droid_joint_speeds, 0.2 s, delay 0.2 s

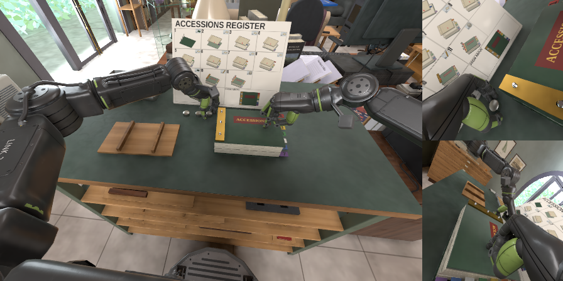R joints 82 53 -80 96 126 -50 -50, 495 -116 69, 7 35 -93, 20 91 35, 0, tips 21 44 80, 17 47 124, 6 44 75, -10 40 66, -20 34 61. L joints 88 31 -89 85 72 -56 28, 595 77 15, 0 0 -100, -86 51 0, 29, tips 15 -25 124, 24 -69 126, 6 -69 125, -10 -40 66, -22 -39 60. Torso joints 323. Base. Head 7 49. Camera 98 9 429, 65 8 -75, 12 -99 0

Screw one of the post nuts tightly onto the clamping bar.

[0.00, 0.00, 0.00, 0.00, 0.00, 0.00, 0.00, 1.00, 0.000, 0.000, 0.000, 0.000, 0.000, 0.000, 0.000, 0.000, 0.000, 0.000, 0.000, 0.000, 0.000, 0.000, 0.000, 0.00, 0.00, 0.00, 0.00, 0.00, 0.00, 0.00, 0.95, 0.000, -0.008, 0.000, 0.000, 0.019, 0.000, 0.000, 0.015, 0.000, 0.000, 0.000, 0.000, 0.000, 0.000, 0.000, 0.000, 0.000, 0.000, 0.00, 0.00, 0.00]
